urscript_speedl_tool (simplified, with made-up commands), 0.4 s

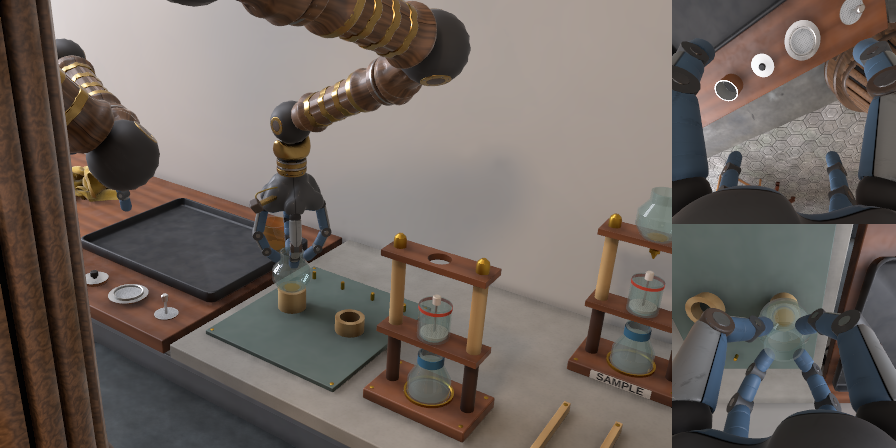R -77 696 1402, 0 100 0, -16 0 99, 44, tips 0 -32 178, 32 0 178, 0 32 178, -31 0 178. L -521 598 1459, 0 100 0, 94 0 -35, 195, tips 0 110 179, 110 0 179, 0 -110 179, -110 0 179. Base. Camera 1592, 1 41 91, 100 -2 0

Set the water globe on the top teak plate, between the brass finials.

right: speedl(in_tool([0.000, 0.000, -0.004, 0.00, 0.00, 0.00]), a=5)
right: rq_move(217)
right: set_thumb([0.000, 0.000, 0.000])
right: set_index([0.000, 0.000, 0.000])
right: set_middle([0.002, -0.003, 0.000])
right: set_ring([0.004, 0.000, 0.000])
left: speedl(in_tool([0.000, 0.000, 0.000, 0.00, 0.00, 0.00]), a=5)
left: rq_move(0)
left: set_thumb([0.000, 0.000, 0.000])
left: set_index([0.000, 0.000, 0.000])
left: set_middle([0.000, 0.000, 0.000])
left: set_ring([0.000, 0.000, 0.000])
set_base([0.000, 0.000, 0.000])
